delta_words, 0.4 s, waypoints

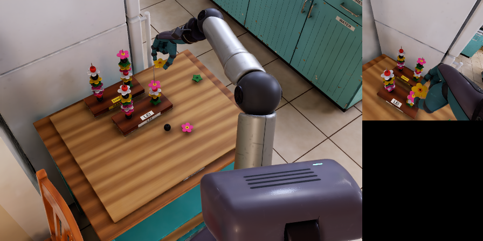R -49 874 877, -29 93 -24, -71 -3 71, 22, tips 15 20 124, 15 71 125, 6 44 67, -10 41 60, -21 40 54. Base. Camera 1141, 2 81 59, 100 -2 0

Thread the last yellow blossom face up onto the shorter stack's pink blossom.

R left 23 away 7 tipaway 0 close 14t500505499i501495499m500500500r500500500l500500500 B500499500
